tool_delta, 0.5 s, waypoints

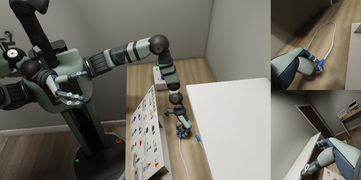R -198 375 411, 100 2 5, 5 11 -99, 81, tips 13 -10 103, 18 89 104, 3 90 105, -11 90 102. L 128 931 574, -34 91 -25, -82 -15 56, 5, tips 13 -26 104, 13 -51 105, 5 -37 56, -8 -35 50. Base. Camera 1755, -8 70 71, 99 12 0

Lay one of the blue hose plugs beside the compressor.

R500500500 L384645466485475503495t500496499i501505499m500500500r500500500 B500500500
